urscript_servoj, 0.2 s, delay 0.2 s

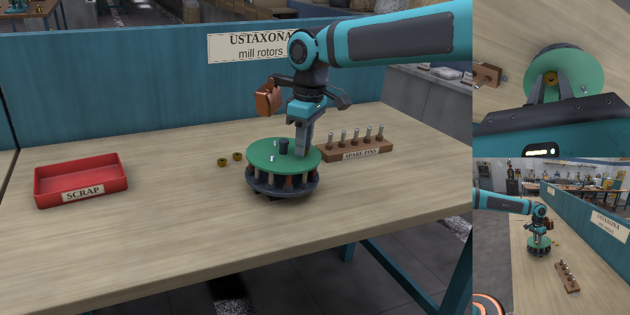R joints 16 -7 112 0 75 -20, 557 -140 913, 0 0 -100, -7 100 0, 26. Base. Camera 225 545 1294, 53 -70 -48, -79 -61 0
servoj([0.2748, -0.1237, 1.9549, 0.0006, 1.3065, -0.3488])
rq_move(195)
set_base([0.000, 0.000, 0.0000])

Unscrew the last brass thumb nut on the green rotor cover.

servoj([0.2759, -0.1235, 1.9549, 0.0013, 1.3077, -1.4070])
rq_move(173)
